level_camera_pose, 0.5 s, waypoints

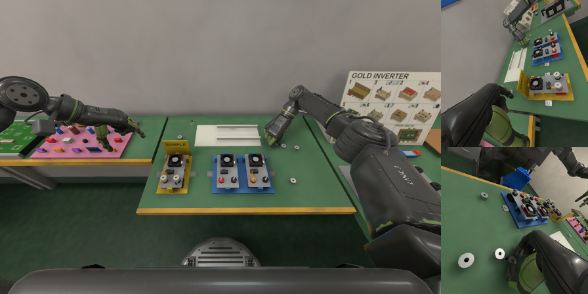R 242 507 440, 1 100 0, -76 0 -65, 7, tips 18 28 107, 18 56 108, 6 44 68, -10 40 61, -21 40 55. L -303 353 319, 0 100 0, -81 0 -58, 59, tips 15 4 124, 15 -97 125, 7 -44 74, -10 -40 66, -21 -39 59. Base. Head 0 50. Camera 500, 0 77 64, 100 0 0
R560627360501600500424500435007t500500500i500500500m500500500r500500500l500500500 L424588330500600500419500442059t500500500i500500500m500500500r500500500l500500500 B500500500 E500500

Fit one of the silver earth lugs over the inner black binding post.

R560622358500600500421500438000t500503498i501496498m500500496r500501497l500501497 Lt500501500
